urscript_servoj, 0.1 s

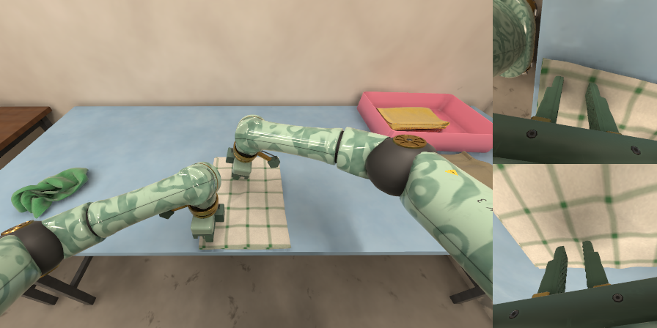R joints 87 5 -97 61 95 -69 -8, 607 31 59, 26 22 -94, -96 7 -25, 21. L joints 58 26 -70 104 97 -121 20, 426 99 15, -1 1 -100, 100 0 -1, 30. Torso joints 307. Base. Head 0 45. Camera 160 0 545, 71 0 -71, 0 -100 0
servoj([1.5192, 0.0789, -1.6990, 1.0687, 1.6658, -1.1999, -0.1354]) # right
rq_move(206) # right
servoj([1.0081, 0.4604, -1.2218, 1.8108, 1.6891, -2.1182, 0.3538]) # left
rq_move(186) # left
set_torso([0.307])
set_base([0.000, 0.000, 0.0000])
set_head([-0.0017, 0.7848])

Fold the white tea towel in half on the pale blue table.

servoj([1.5685, 0.1853, -1.7451, 1.2628, 1.7320, -1.3009, -0.0421]) # right
rq_move(195) # right
servoj([1.0036, 0.4586, -1.2212, 1.8055, 1.6821, -2.1144, 0.3476]) # left
set_base([0.000, 0.000, -0.0004])
